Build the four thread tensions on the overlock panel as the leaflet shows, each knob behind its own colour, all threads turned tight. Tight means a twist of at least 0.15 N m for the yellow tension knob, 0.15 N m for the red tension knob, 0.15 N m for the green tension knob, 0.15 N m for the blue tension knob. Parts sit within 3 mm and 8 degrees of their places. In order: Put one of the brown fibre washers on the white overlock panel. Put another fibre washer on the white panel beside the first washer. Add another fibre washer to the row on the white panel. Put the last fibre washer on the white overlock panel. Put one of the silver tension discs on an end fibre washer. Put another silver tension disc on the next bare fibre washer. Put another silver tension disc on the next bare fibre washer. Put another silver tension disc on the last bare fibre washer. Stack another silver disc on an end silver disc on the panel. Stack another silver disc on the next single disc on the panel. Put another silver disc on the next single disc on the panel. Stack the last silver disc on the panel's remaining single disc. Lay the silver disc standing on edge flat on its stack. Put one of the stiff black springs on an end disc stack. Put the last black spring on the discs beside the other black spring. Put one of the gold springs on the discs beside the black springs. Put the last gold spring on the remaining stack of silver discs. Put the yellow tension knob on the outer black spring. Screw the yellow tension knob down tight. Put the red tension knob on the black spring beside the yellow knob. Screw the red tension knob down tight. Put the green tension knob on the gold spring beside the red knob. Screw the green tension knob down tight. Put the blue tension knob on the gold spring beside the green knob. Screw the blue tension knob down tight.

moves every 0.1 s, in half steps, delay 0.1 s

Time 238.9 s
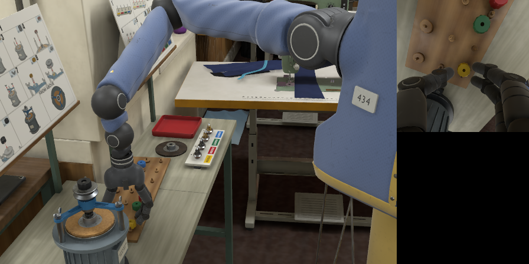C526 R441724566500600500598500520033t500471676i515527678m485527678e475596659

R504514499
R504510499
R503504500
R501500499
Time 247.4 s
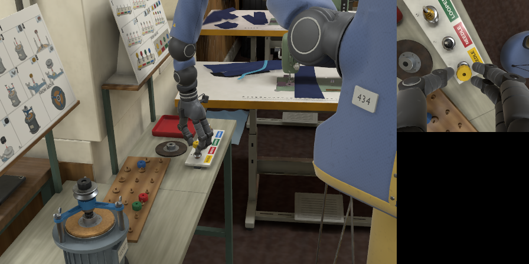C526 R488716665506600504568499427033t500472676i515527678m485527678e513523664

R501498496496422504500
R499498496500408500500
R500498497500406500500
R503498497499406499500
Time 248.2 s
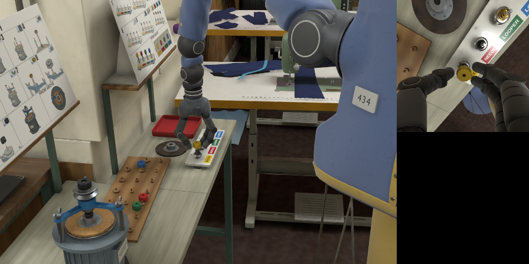C526 R488716665500600500587500549033t500472676i515527678m485527678e505520657

R503498497500406500500
R503498497500406500500
R503498500500404500500
R504498501499404499500e476508490
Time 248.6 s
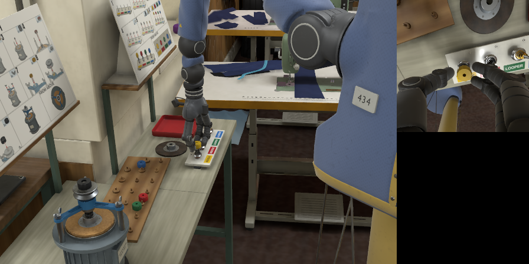C526 R488716664500600500541500591033t500472676i515527678m485527678e501519653

R503496500499412499500
R501496499500446500500
hold
hold
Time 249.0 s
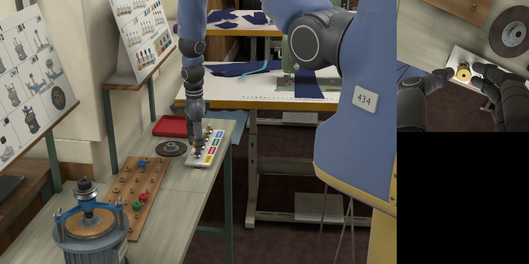C526 R489716665500600500481500598033t500472676i515527678m485527678e496519650

R503498500t500504500i500496500m500497500
Ri500495500m500496500
Rt500505500i500495500
Rt500504500i500495500m500496500
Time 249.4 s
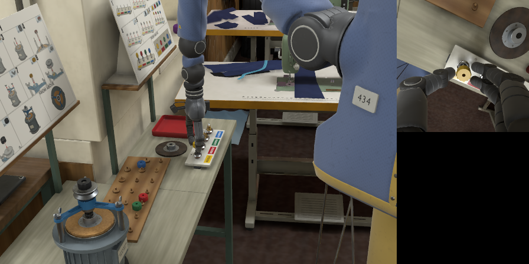C526 R489716665500600500482500598026t500475676i515524678m485525678e496519650

Rt500501500i500495500m500496500
Rt500499500i500495500
Ri500500499m500496501
Ri500501500
Rt500501500i500499500m500501500
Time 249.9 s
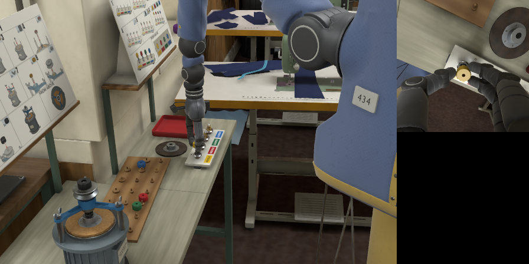C526 R489716665500600500482500598023t500475677i515520678m485520678e496519650

Rt500509497i500492498m500495497
Rt500515495i500487496m500490496
Rt500516494i500487495m500488496
R501496499500506500500t500516494i500486495m500488496
R501496499499540501500t500517494i500485495m500488496
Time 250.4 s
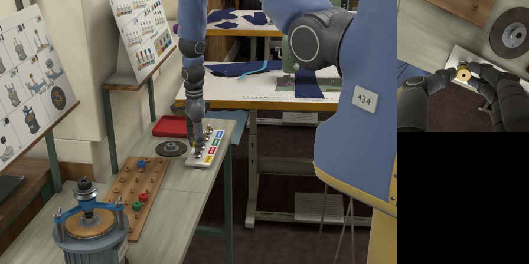C526 R489716665500600500483500598018t500478676i515519678m485519677e496519650

R501496499499578501500t500517493m500487495
R501496499501594501500t500518493i500484494m500486495
R501496499501596501500t500522491i500481493m500483494
R500496500500596500500t500522490i500480492
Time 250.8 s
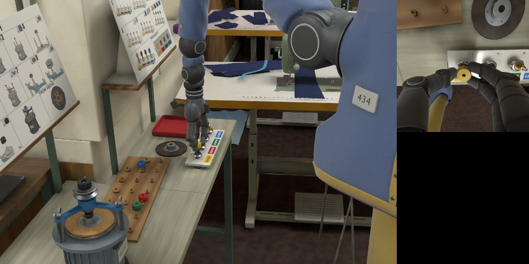C526 R488716665500600500539500592018t500478676i515519678m485519677e500519653

R499496499500596500500e525512526
R499496499500596500500
R500496500501596501500
R500496500501598501500
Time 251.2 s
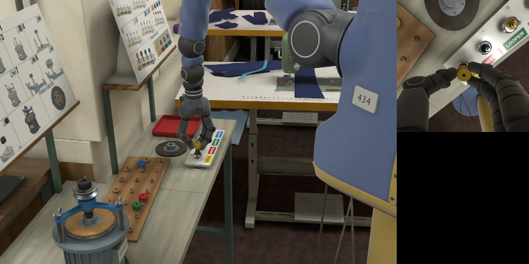C526 R488716665500600500595500532017t500479676i515518678m485519678e507520658

R500496500501598501500
R500496500500596500500
R500496500499596501500e527514524
R501496501501596501500
